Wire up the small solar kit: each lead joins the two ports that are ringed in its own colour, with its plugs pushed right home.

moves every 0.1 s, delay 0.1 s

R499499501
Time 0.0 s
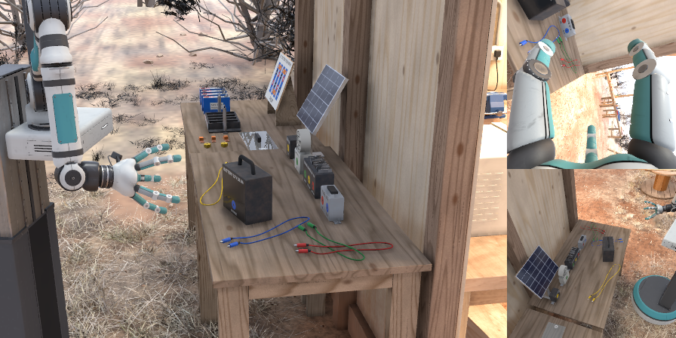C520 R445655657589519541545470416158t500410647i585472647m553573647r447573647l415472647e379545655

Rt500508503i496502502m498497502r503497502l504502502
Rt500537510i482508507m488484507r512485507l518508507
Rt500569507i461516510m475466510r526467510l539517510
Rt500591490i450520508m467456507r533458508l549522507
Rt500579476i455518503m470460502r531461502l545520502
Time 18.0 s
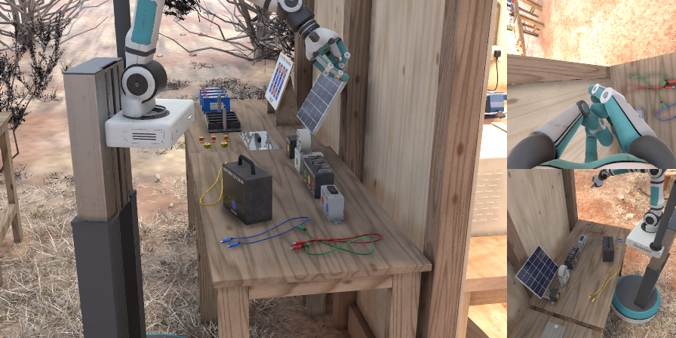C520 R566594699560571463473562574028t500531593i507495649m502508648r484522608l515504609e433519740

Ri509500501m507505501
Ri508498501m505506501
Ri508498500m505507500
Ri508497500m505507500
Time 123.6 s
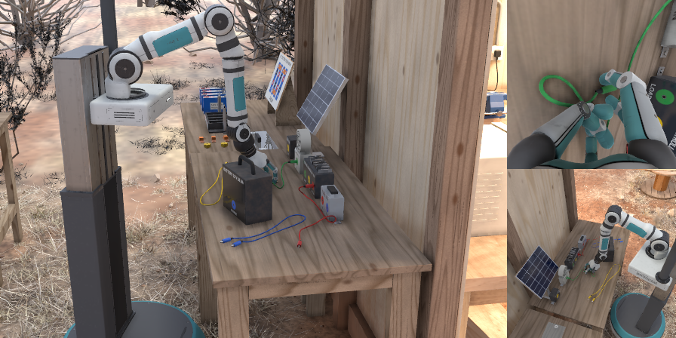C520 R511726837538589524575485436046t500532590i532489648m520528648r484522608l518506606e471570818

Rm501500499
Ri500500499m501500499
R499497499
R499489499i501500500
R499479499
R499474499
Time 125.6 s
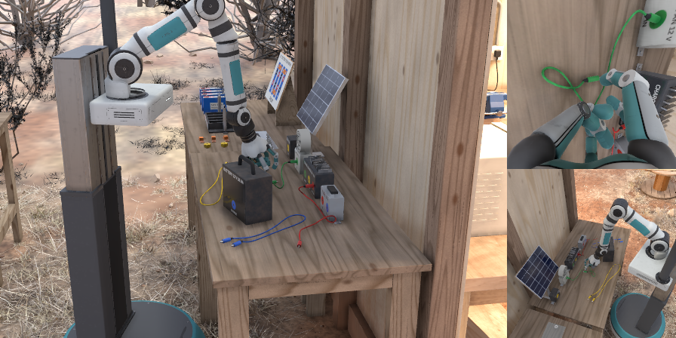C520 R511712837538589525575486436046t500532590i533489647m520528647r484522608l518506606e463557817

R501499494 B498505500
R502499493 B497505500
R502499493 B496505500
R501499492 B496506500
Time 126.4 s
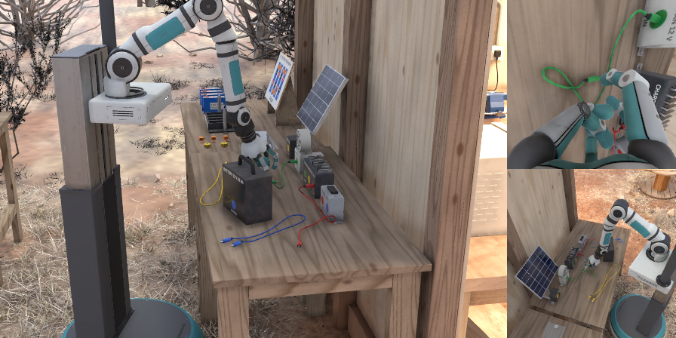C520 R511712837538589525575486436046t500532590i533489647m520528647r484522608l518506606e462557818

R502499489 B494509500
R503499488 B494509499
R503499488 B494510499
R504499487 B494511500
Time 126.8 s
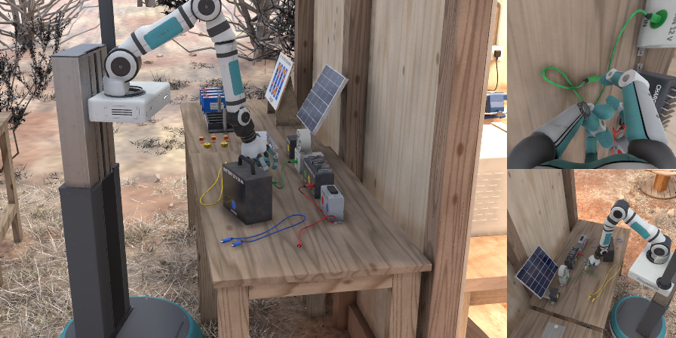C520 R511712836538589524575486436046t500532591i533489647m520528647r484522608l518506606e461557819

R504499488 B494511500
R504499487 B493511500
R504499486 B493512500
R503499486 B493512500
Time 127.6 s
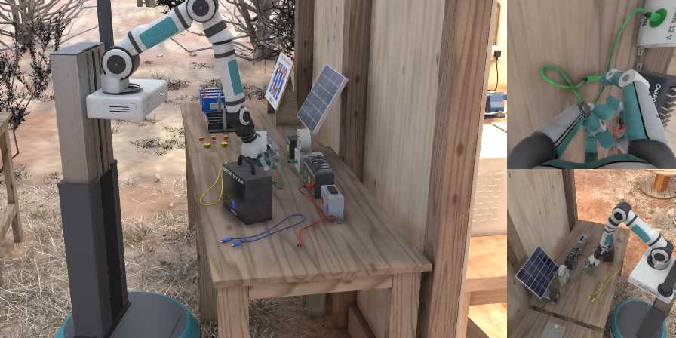C520 R512712836538589525575485436046t500532590i533489647m520528647r484522608l518506606e457558822

R504499484 B492514499
R505499484 B491514499
R505499484 B491515500
R505499483 B491515500
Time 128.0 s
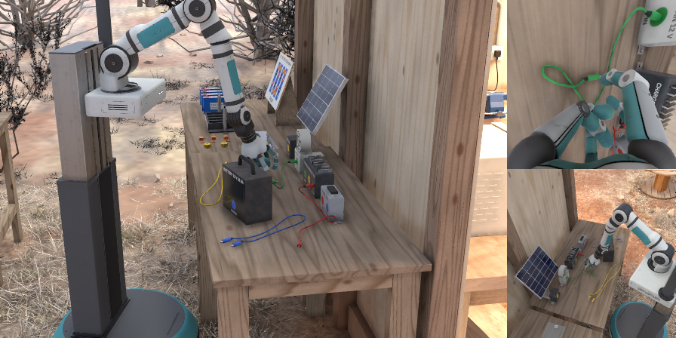C520 R511712836538589524575486435046t500532591i533489647m520528647r484522608l518506606e454559824

R505499483 B492515500
R505499483 B492514500
R506499483 B491515500
R505499483 B491515499
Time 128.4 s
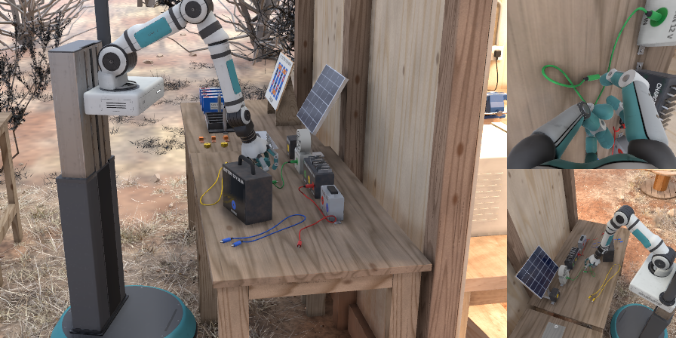C520 R511712836538589524575486436046t500532590i533489647m520528647r484522608l518506606e452560826

R504499484 B491515499
R506499483 B491515500
R506499483 B491515500
R506499483 B491515500
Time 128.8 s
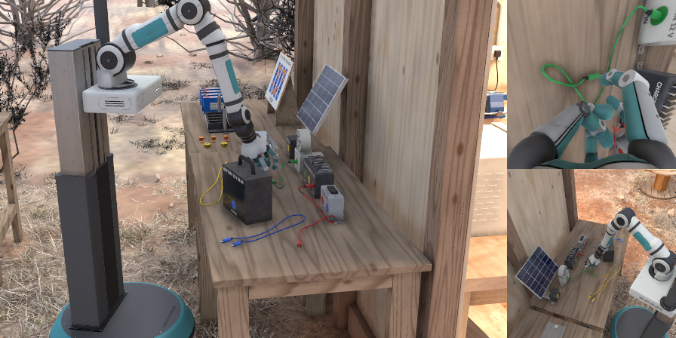C520 R511712835538589524575486435046t500532591i533489647m520528647r484522608l518506606e449562829

R505499483 B491515500
R505499483 B491515500
R504499484 B491515500
R505499484 B492514500
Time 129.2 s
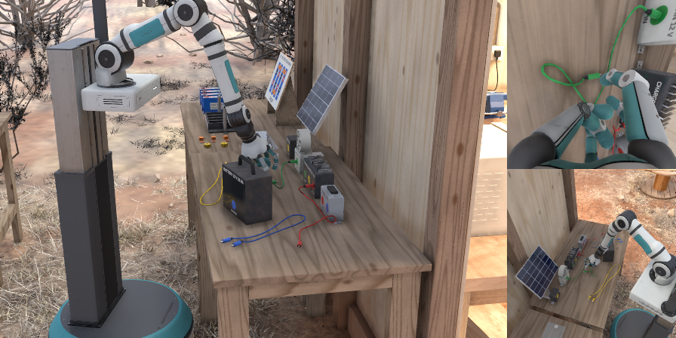C520 R511712835538589524575486435046t500532590i533489647m520528647r484522608l518506606e446563832

R505499484 B492514500
R506499484 B492514499
R505499484 B491514499
R504499484 B491514500
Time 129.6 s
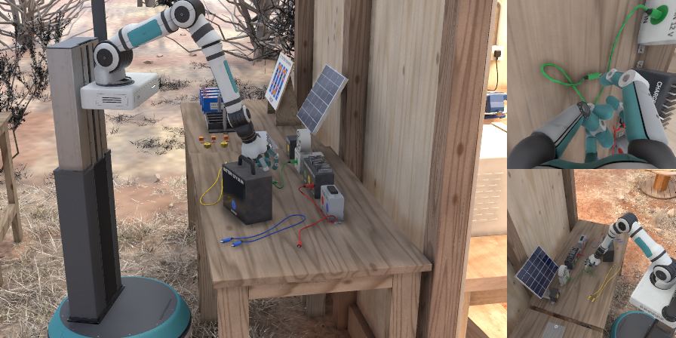C520 R512712835538589524575486435046t500532591i533489647m520528647r484522608l518506606e443565835

R504499485 B492514500
R505499486 B493513500
R505500486 B493513500
R504499486 B492512500
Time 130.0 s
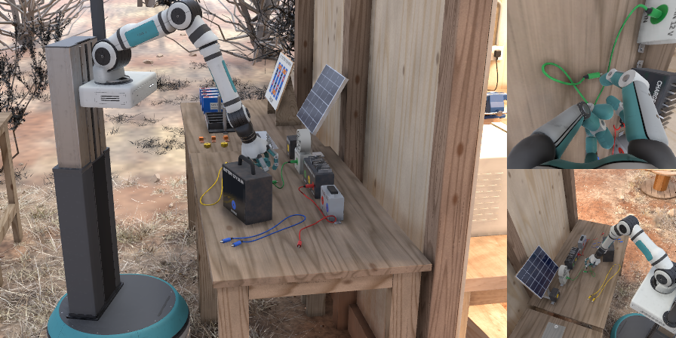C520 R511712835538589524575486435046t500532590i533489647m520528647r484522608l518506606e440567838

R503499486 B492512500
R503499487 B493512500
R504499488 B494512500
R505499488 B494511500
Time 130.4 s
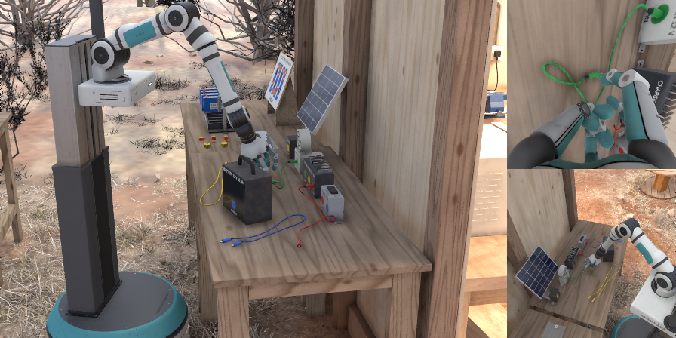C520 R511712834538589524575486435046t500532591i533489647m520528647r484522608l518506606e437569841

R503499488 B494510500
R502499489 B494509499
R502499490 B494509499
R503499490 B494509500
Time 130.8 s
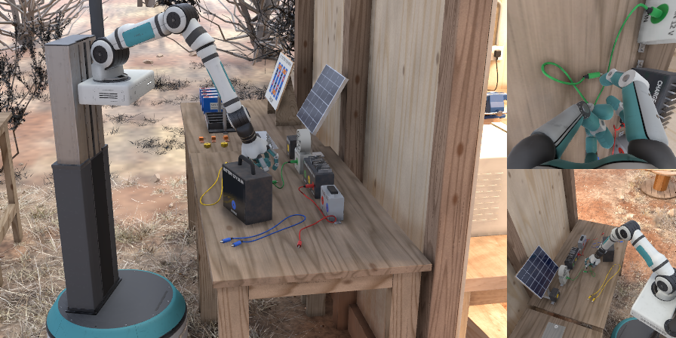C520 R511712834538589524575486435046t500532590i533489647m520528647r484522608l518506606e435571843

R503499491 B495509500
R503499492 B496508500
R502499492 B496507500
R501499492 B496506500
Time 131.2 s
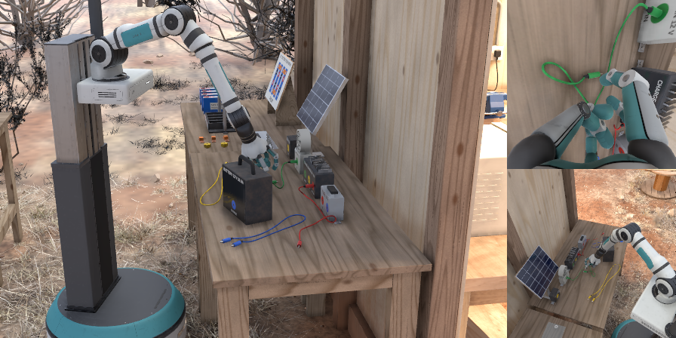C520 R511712834538589524575486435046t500532590i533489647m520528647r484522608l518506606e434573845

R501499493 B496506500
R501499494 B497506500
R501499495 B497505500
R501499496 B498504500
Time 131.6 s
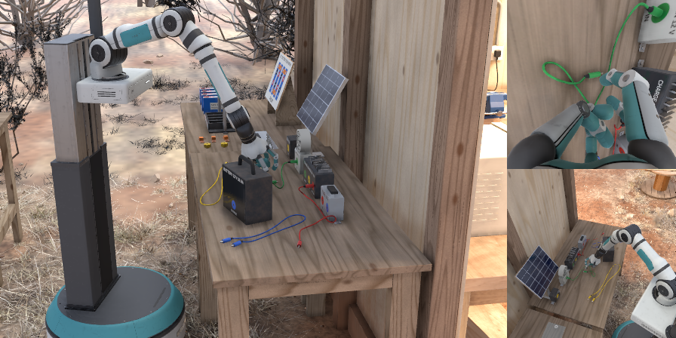C520 R511712834538589524575486435046t500532591i533489647m520528647r484522608l518506606e432574847

R500499496 B498503500
R500499497 B498503500
R500499498
R500499498 B499502500
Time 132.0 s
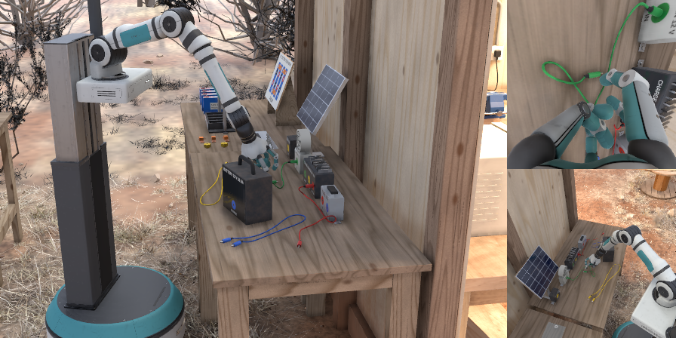C520 R511712834538589524575485435046t500532590i533489647m520528647r484522608l518506606e432575848

hold
hold
hold
R499499500499501500500
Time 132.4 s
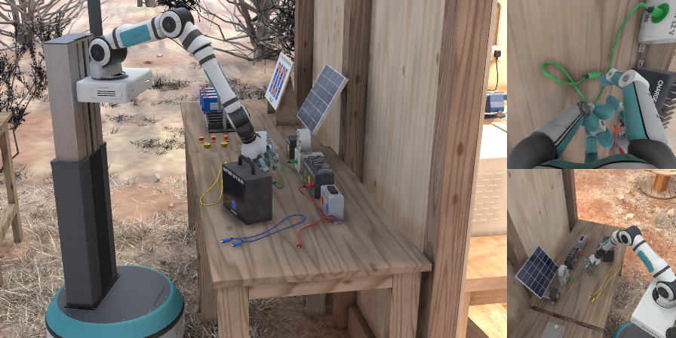C520 R511712834538589524575486435046t500532591i533489647m520528647r484522608l518506606e431575848

R501499498496505498500
R504499496493509496500
R504501497492513497500
R502503499493516498500
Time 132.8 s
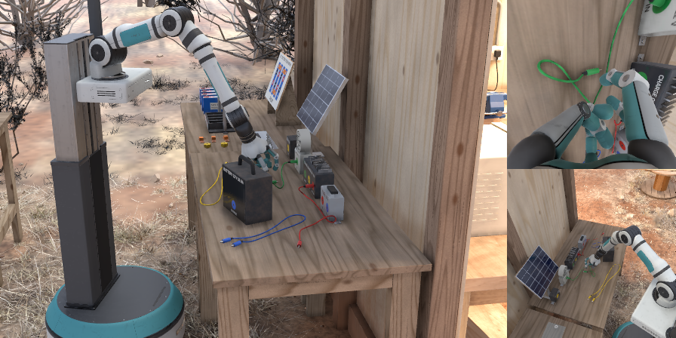C520 R512712833542589517569480431046t500532590i533489647m520528647r484522608l518506606e432574850

R498505505500513498500
R494507511508508498500
R494507511510505498500
R495506509509503499500
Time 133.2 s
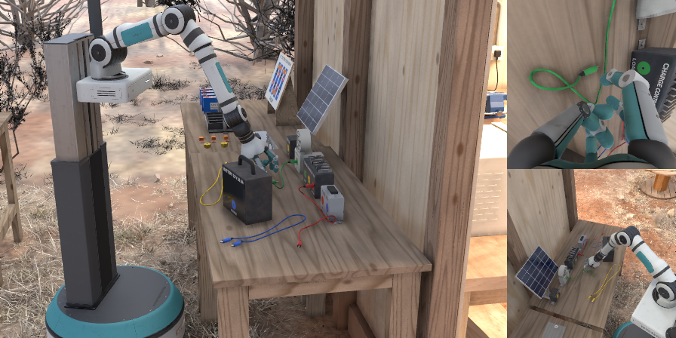C520 R512714835547588508555478419046t500532591i533489647m520528647r484522608l518506606e433573852

R497503506505501499500
hold
hold
R499499500
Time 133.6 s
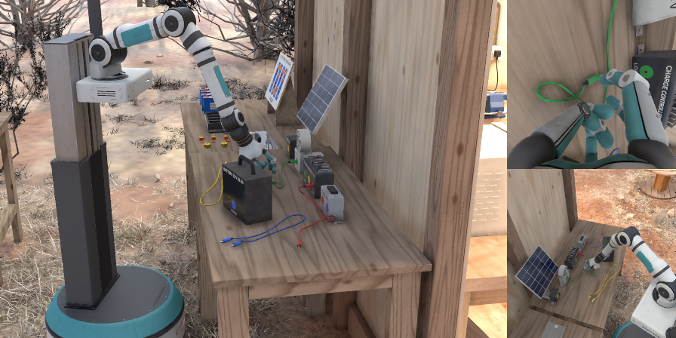C520 R511716837548587514553484416046t500532590i533489647m520528647r484522608l518506606e433575851

hold
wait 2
R497507501
R495515502
R495519502
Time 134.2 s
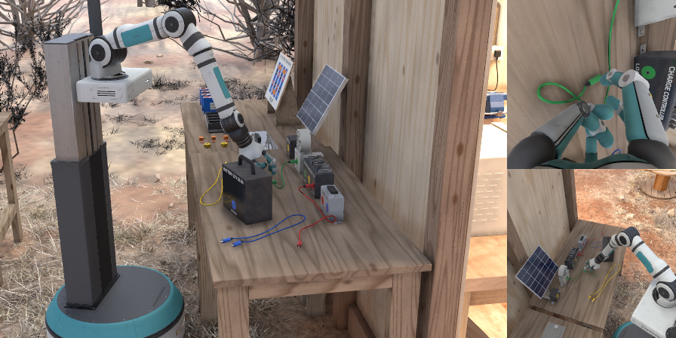C520 R511718838548587514553484416046t500532591i533489647m520528647r484522608l518506606e433576851

R496517502
R497514501
R499510500500500500500
R499505500
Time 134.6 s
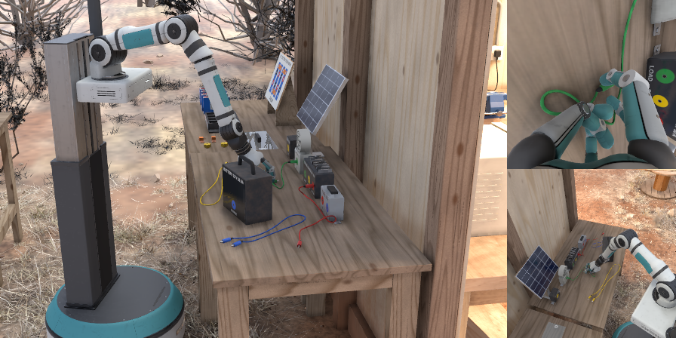C520 R510725838548587514553484416046t500532590i533489647m520528647r484522608l518506606e435581850

hold
hold
hold
hold
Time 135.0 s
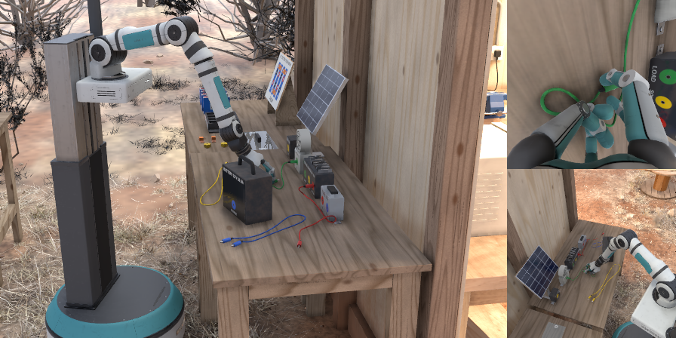C520 R510726838548587514553485417046t500532591i533489647m520528647r484522608l518506606e435583850

R500499502500504500500
R502499503500508500500
hold
hold
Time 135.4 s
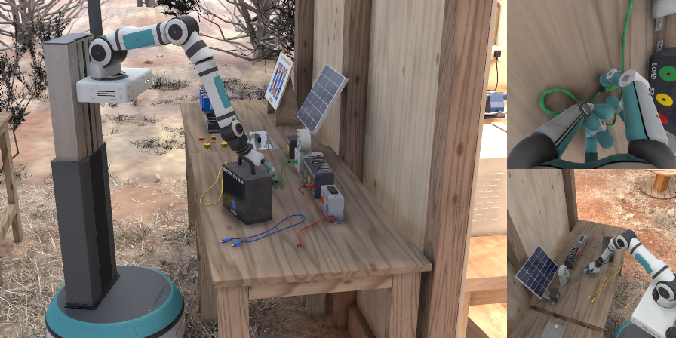C520 R511727839549587511547485413046t500532590i533489647m520528647r484522608l518506606e436582852

hold
R499493500
R499487500
R499489500
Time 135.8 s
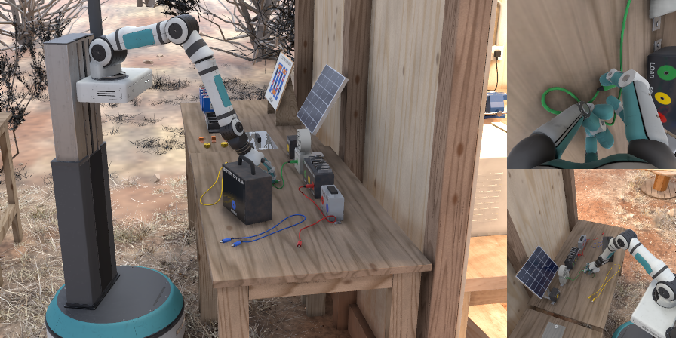C520 R511726839549587511547485413046t500532591i533489647m520528647r484522608l518506606e435582852

R499495500
R500498500
R501499500
R501504501
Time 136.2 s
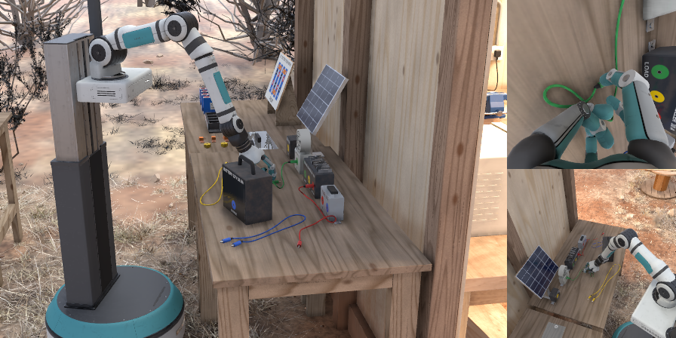C520 R511723839549587511547485413046t500532590i533489647m520528647r484522608l518506606e435579852

R499508501
R499508500
R499506499
R499503500
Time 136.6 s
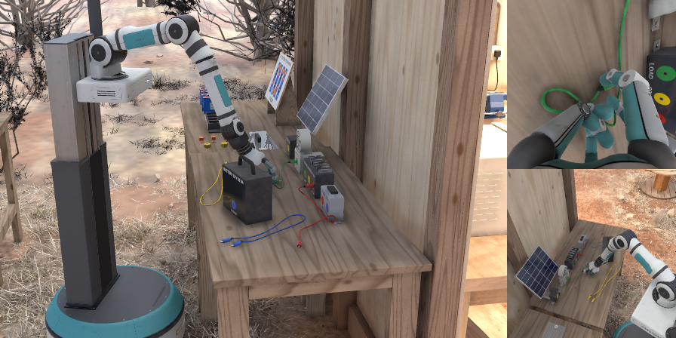C520 R511726839549587511547485413046t500532591i533489647m520528647r484522608l518506606e436582852

hold
hold
hold
hold
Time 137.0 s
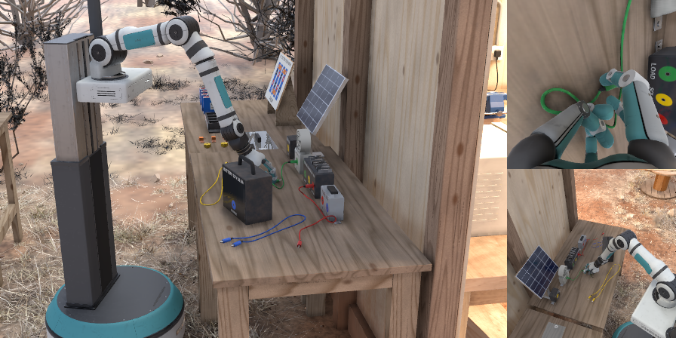C520 R511727839549587511547485413046t500532591i533489647m520528647r484522608l518506606e436583852

R499492500
R499486500
R499487500
R499492500
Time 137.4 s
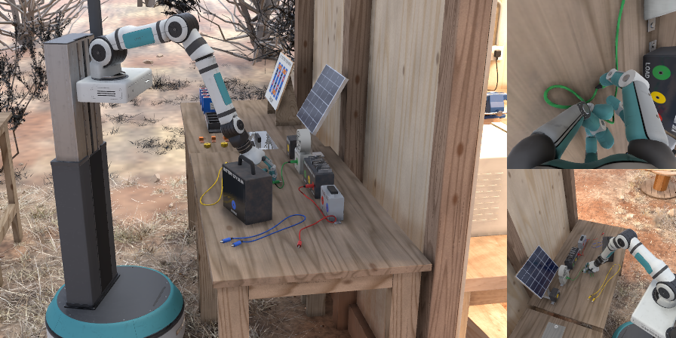C520 R511723839549587511547485413046t500532590i533489647m520528647r484522608l518506606e435580852

R502496501
R504499503
R503505503
R501510501
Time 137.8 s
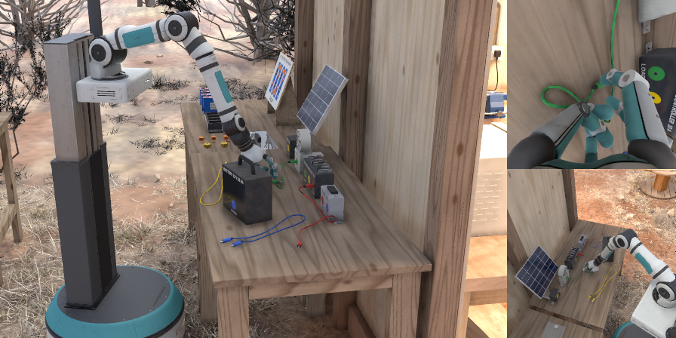C520 R513722839549587511547485413046t500532591i533489647m520528647r484522608l518506606e435579853

R499510500
R499507500
R499503500
hold
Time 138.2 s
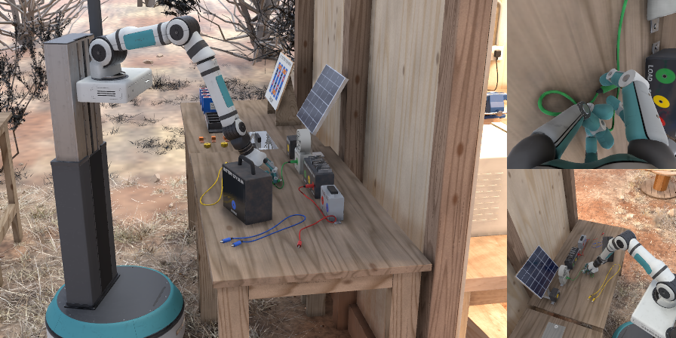C520 R513726840549587511547485413046t500532590i533489647m520528647r484522608l518506606e436583853

hold
R498500500
R496500501
hold
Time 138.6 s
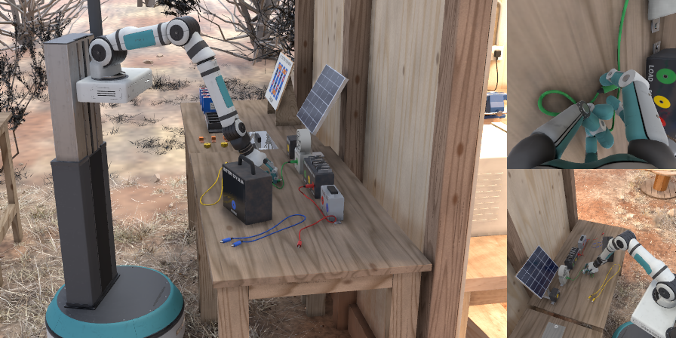C520 R513727840549587511547485413046t500532591i533489647m520528647r484522608l518506606e436583853

hold
hold
Ri490503500m494493501
Ri492503501m495493501
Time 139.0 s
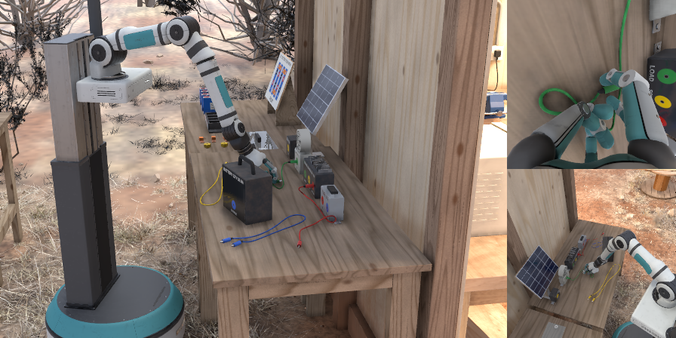C520 R512727840549587511547485413046t500532590i533489647m520528647r484522608l518506606e436583853

Ri492503501m495493501
Ri492503501m495493501
Ri492502500m495493500
Ri492502500m495493500
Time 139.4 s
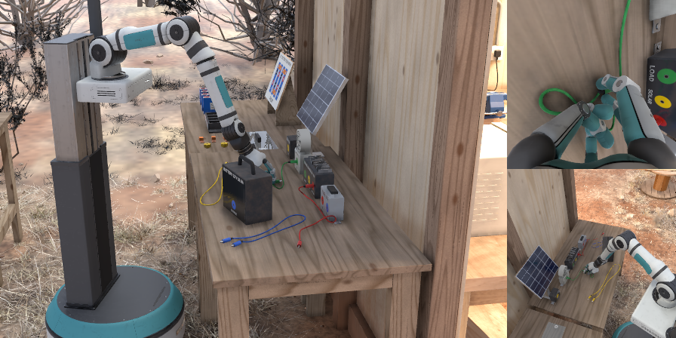C520 R512727840549587511547485413040t500532591i523493648m514520649r484522608l518506606e436583853

Ri492502500m495493500
Ri492503500m495493500
Ri492503499m495494499
Ri490504498m493491497
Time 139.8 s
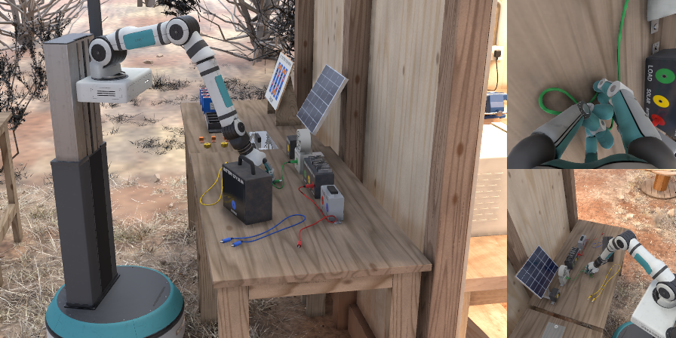C520 R513726840549586511547484413035t500532590i517494650m511514650r484522608l518506606e436583853

Ri490503497
Ri492503497m495494498
Ri494502497m497496498
hold
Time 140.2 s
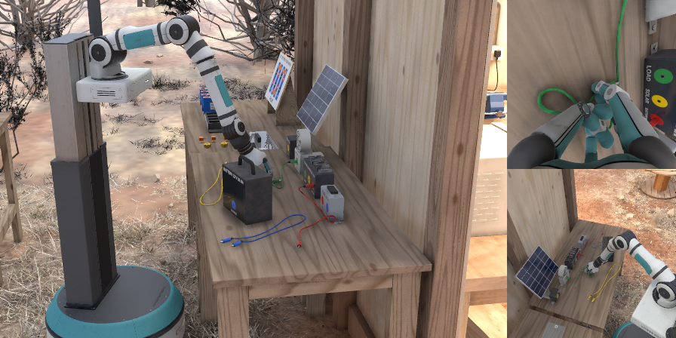C520 R513726840549586511547484413033t500532591i514495650m508512650r484522608l518506606e436582853

hold
hold
R497502500
R497501500
R497499500
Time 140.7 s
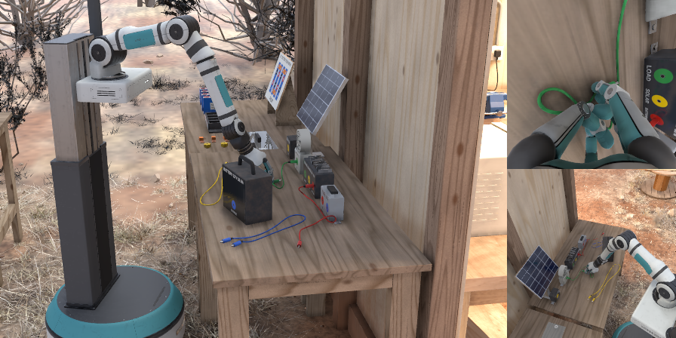C520 R513726840549586511547484413033t500532590i514495650m508512650r484522608l518506606e436582853

R499492500
R503485500
R507482500i498503499m499496499
R508483500i498502500m498495499
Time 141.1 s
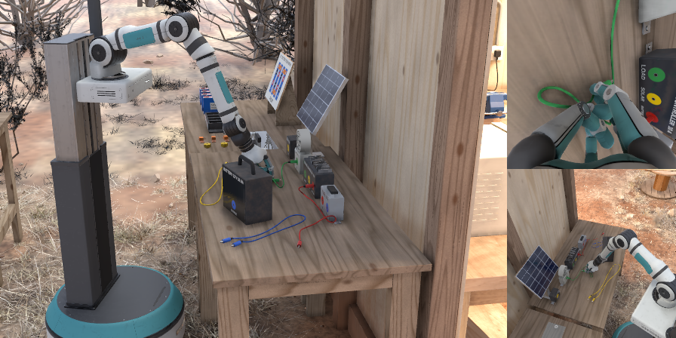C520 R513723840549587511547485413032t500532590i510495648m505511649r484522608l518506606e435580853

R505489500i497502500m497495498
Ri496503499m497495498
hold
Ri498503499
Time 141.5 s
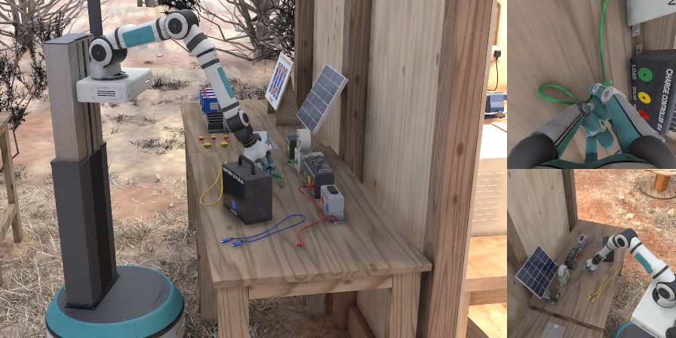C520 R516718840549587511547485413030t500532591i508495649m503510649r484522608l518506606e435577854

hold
R500498499
R507497498500501500500
R514496497500501499500
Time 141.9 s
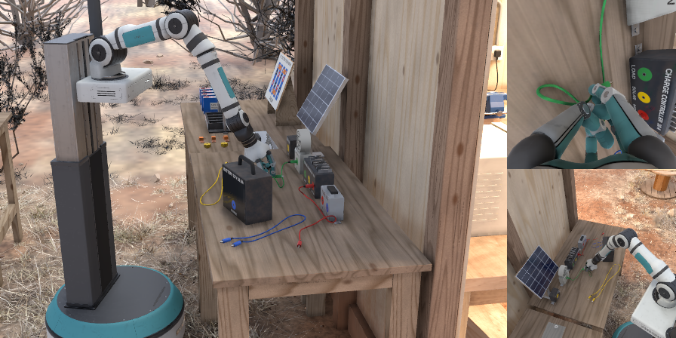C520 R516718840549587511547485413030t500532590i508495649m502510649r484522608l518506606e435577854

R518496497
R519496496500501499500
R520496496
R519496497
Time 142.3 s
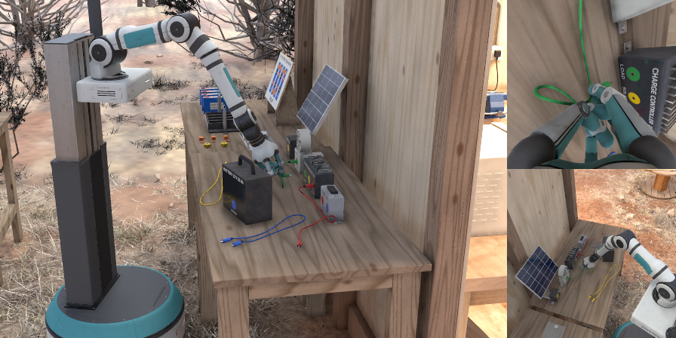C520 R525717838550586510545484412030t500532591i508495649m502510649r484522608l518506606e436580855

R517498499
R514498500
R507499500
R501499500
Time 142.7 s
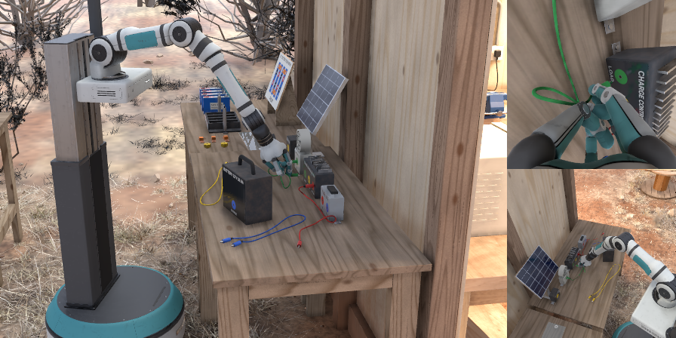C520 R532716838550586510545484412030t500532590i508495649m502510649r484522608l518506606e438585856

hold
hold
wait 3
R502499500500500499500
R505498501500499499500
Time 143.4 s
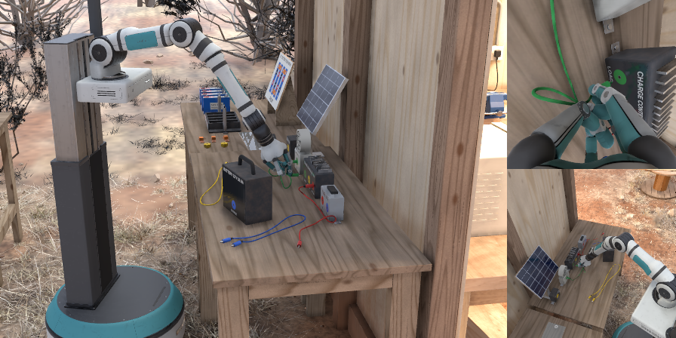C520 R532716838550586510545484412030t500532590i508495649m502510649r484522608l518506606e438585856

R506499501500498499500
R506499501
R504499501
R503499501
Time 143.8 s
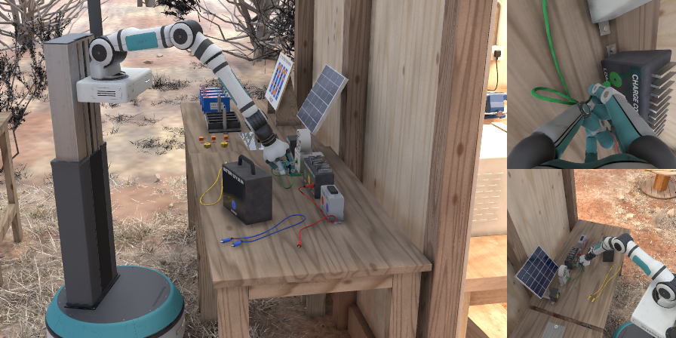C520 R535716838551586511546483413030t500532590i508495649m502510649r484522608l518506606e439587856

R503498500
R504498500500500499500
R504499501501501497500
R504499501501502495500
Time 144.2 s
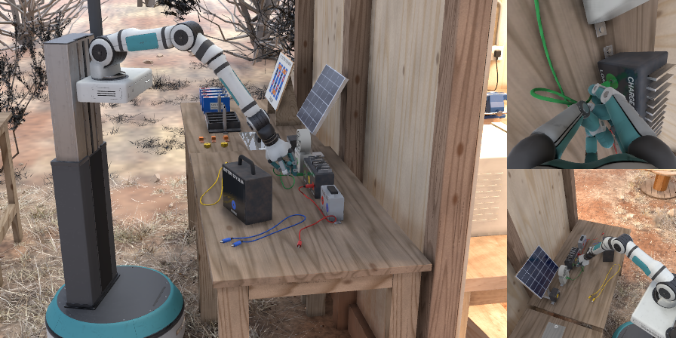C520 R537716838551585511547483413030t500532591i507494649m502509648r484522608l518506606e439588856

R504499501501503493500i502504500m500496499
R504499501502503491500i504504501m502498500
R504500501502504490500i506504502m503499501
R505499500501504490500i507504503m505501502
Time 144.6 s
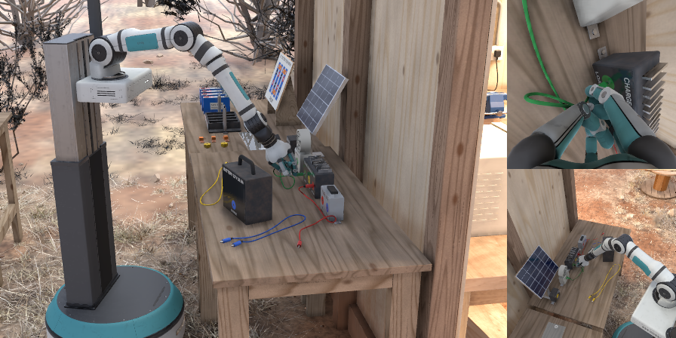C520 R539716839559580511542482411029t500532590i503492646m497507646r484522608l518506606e439589856

R506498500501504491500i509504504m506502503
R505498500501503494500i510503505m507503504
hold
hold
